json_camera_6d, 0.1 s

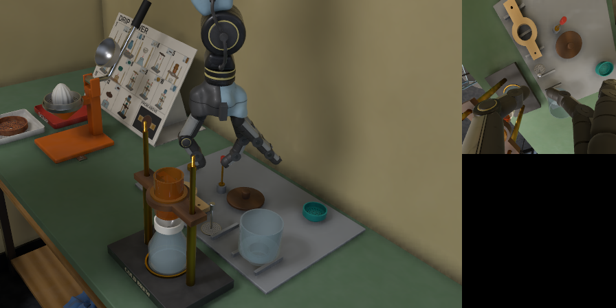R -34 9 1101, -7 86 50, 98 -3 19, 31, tips 0 -30 175, 30 120 161, 0 25 177, -30 124 157. Base. Camera 771, 6 -86 -51
{"arm": {"position": [-0.034, 0.009, 1.101], "rotation": [-0.184, -0.508, 0.841, 0.980, -0.034, 0.194], "gripper": 0.031, "thumb": [0.000, -0.030, 0.175], "index": [0.030, 0.120, 0.161], "middle": [0.000, 0.025, 0.177], "ring": [-0.030, 0.124, 0.157]}, "base": [0.000, 0.000, 0.000]}

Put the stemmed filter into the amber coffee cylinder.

{"arm": {"position": [-0.036, 0.042, 1.120], "rotation": [-0.183, -0.512, 0.839, 0.981, -0.042, 0.188], "gripper": 0.035, "thumb": [0.000, -0.031, 0.175], "index": [0.030, 0.123, 0.158], "middle": [0.000, 0.028, 0.178], "ring": [-0.030, 0.124, 0.156]}, "base": [0.000, 0.000, 0.000]}
